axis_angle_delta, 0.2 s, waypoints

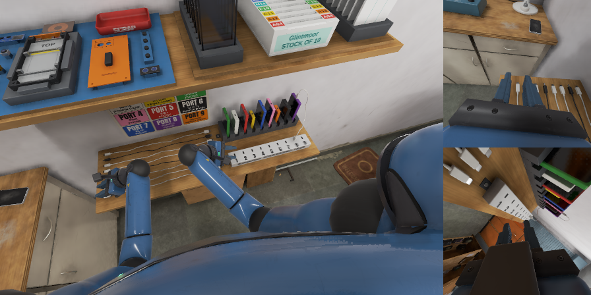R 471 -172 131, 19 -76 -62, 79 -26 56, 29. L 464 367 98, 8 83 -55, 99 -10 -2, 27. Base. Camera 95 -19 839, 50 -14 -86, -27 -96 0

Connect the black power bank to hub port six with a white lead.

right position: 0.0 3.3 -2.4; rotation: -0.18 0.76 0.63 18.4
left position: 0.3 1.4 -1.1; rotation: 0.49 -0.14 0.86 2.9
base: 0.0 0.0 0.0
